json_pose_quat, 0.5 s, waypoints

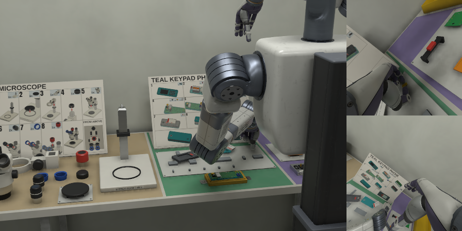R 543 29 1251, 0 0 -100, 100 0 0, 96, tips 15 -12 123, 21 106 124, 4 106 125, -13 107 122, -28 104 102. L 602 -50 782, 0 0 -100, -94 34 0, 6, tips 18 -32 107, 18 -62 108, 6 -43 74, -10 -40 66, -21 -39 59. Base. Camera -1024 553 1530, 93 -16 -33, -17 -99 -1
{"right": {"position": [0.543, 0.029, 1.251], "rotation": [0.000, -0.707, -0.707, 0.000], "gripper": 0.096, "thumb": [0.015, -0.012, 0.123], "index": [0.021, 0.106, 0.124], "middle": [0.004, 0.106, 0.125], "ring": [-0.013, 0.107, 0.122], "little": [-0.028, 0.104, 0.102]}, "left": {"position": [0.602, -0.050, 0.782], "rotation": [0.001, -0.577, 0.817, 0.001], "gripper": 0.006, "thumb": [0.018, -0.032, 0.107], "index": [0.018, -0.062, 0.108], "middle": [0.006, -0.043, 0.074], "ring": [-0.010, -0.040, 0.066], "little": [-0.021, -0.039, 0.059]}, "base": [0.000, 0.000, 0.000]}

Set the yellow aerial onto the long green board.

{"left": {"position": [0.602, -0.050, 0.779], "gripper": 0.000, "thumb": [0.018, -0.038, 0.103], "index": [0.019, -0.055, 0.104], "middle": [0.006, -0.043, 0.071], "ring": [-0.010, -0.040, 0.063], "little": [-0.021, -0.039, 0.056]}}
